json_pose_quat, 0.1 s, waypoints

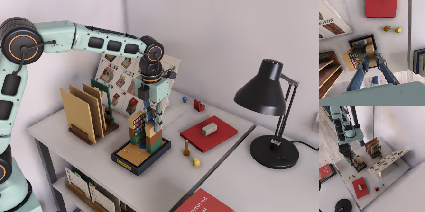R 522 -89 139, 1 0 -100, 25 -97 0, 21. Base. Camera 25 -810 817, 48 67 -57, 80 -60 -3
{"arm": {"position": [0.522, -0.089, 0.139], "rotation": [0.001, -0.992, -0.127, -0.004], "gripper": 0.021}, "base": [0.000, 0.000, 0.000]}

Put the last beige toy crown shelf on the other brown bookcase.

{"arm": {"position": [0.522, -0.089, 0.138], "rotation": [0.003, -0.992, -0.125, -0.001], "gripper": 0.031}}
